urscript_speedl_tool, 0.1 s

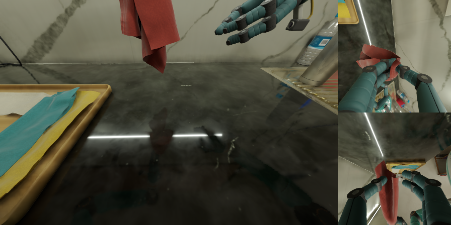R 119 28 280, -82 57 -4, 5 1 -100, 32, tips 0 -25 146, 12 24 146, -12 24 146. L -69 -139 296, 10 74 67, 13 -68 72, 0, tips 0 8 144, 12 -3 147, -12 -3 146. Base. Head 0 42. Camera 1053, 0 67 74, 100 0 0

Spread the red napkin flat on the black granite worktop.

speedl(in_tool([0.002, -0.006, 0.007, 0.00, -0.08, 0.01]), a=5) # right
rq_move(190) # right
set_thumb([0.000, 0.000, 0.000]) # right
set_index([0.000, 0.000, 0.000]) # right
set_middle([0.000, 0.000, 0.000]) # right
speedl(in_tool([-0.006, -0.027, 0.043, 0.34, -0.31, 0.38]), a=5) # left
rq_move(255) # left
set_thumb([0.000, 0.000, 0.000]) # left
set_index([0.000, 0.000, 0.000]) # left
set_middle([0.000, 0.000, 0.000]) # left
set_base([0.000, 0.000, 0.00])
set_head([0.00, 0.00])
